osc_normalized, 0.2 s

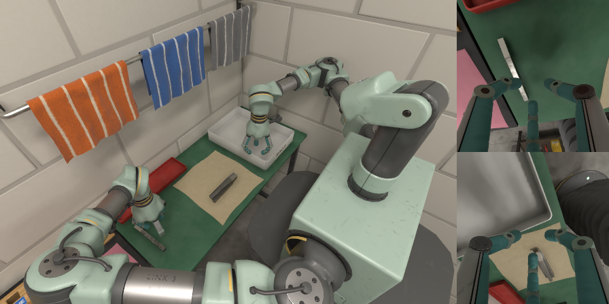R 407 -231 934, 1 0 -100, -58 82 0, 44, tips 0 -30 146, 26 15 146, -26 15 147. L 495 219 886, -1 0 -100, 28 -96 0, 42, tips 0 29 147, 25 -15 147, -25 -14 147. Base. Camera 49 362 1625, 45 -53 -72, -78 -62 -3

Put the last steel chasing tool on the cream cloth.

[0.000, 0.000, 0.000, 0.000, 0.000, 0.000, 0.38, 0.000, 0.000, 0.000, 0.000, 0.000, 0.000, 0.000, 0.000, 0.000, 0.020, 0.101, -0.032, 0.003, 0.011, -0.149, 0.41, 0.000, 0.000, 0.000, 0.000, 0.000, 0.000, 0.000, 0.000, 0.000, 0.000, 0.000, 0.000]
